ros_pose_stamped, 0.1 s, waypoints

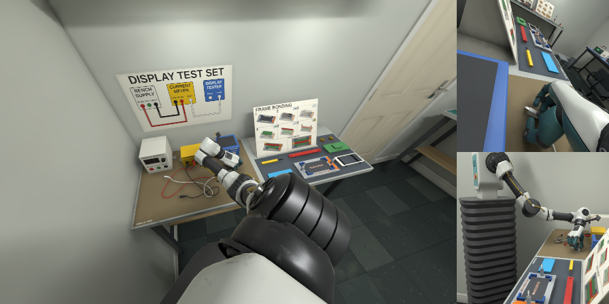R 334 -551 7, 0 -19 -98, -92 -37 8, 7, tips 18 27 106, 18 66 108, 6 32 85, -10 41 66, -22 39 59. Base. Head -55 46. Camera 37 -73 706, 40 -57 -72, -82 -57 0
pose: {position: {x: 0.3343, y: -0.5512, z: 0.0072}, orientation: {x: 0.827, y: -0.553, z: 0.052, w: 0.082}}
gripper: {position: 0.0071}
thumb: {thumb_x: 0.0176, thumb_y: 0.0271, thumb_z: 0.1065}
index: {index_x: 0.0176, index_y: 0.0664, index_z: 0.1079}
middle: {middle_x: 0.0062, middle_y: 0.0320, middle_z: 0.0855}
ring: {ring_x: -0.0101, ring_y: 0.0407, ring_z: 0.0658}
little: {little_x: -0.0217, little_y: 0.0394, little_z: 0.0592}
base: {forward: 0.0000, left: 0.0000, turn_left: 0.000}
head: {pan: -0.962, tilt: 0.801}

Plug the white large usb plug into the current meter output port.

pose: {position: {x: 0.3419, y: -0.5514, z: 0.0116}, orientation: {x: 0.820, y: -0.519, z: 0.103, w: 0.218}}
thumb: {thumb_x: 0.0176, thumb_y: 0.0270, thumb_z: 0.1065}
index: {index_x: 0.0175, index_y: 0.0654, index_z: 0.1079}
middle: {middle_x: 0.0062, middle_y: 0.0321, middle_z: 0.0857}
ring: {ring_x: -0.0097, ring_y: 0.0402, ring_z: 0.0651}
little: {little_x: -0.0214, little_y: 0.0394, little_z: 0.0592}
base: {forward: 0.0004, left: 0.0003, turn_left: -0.001}
head: {pan: -0.954, tilt: 0.799}
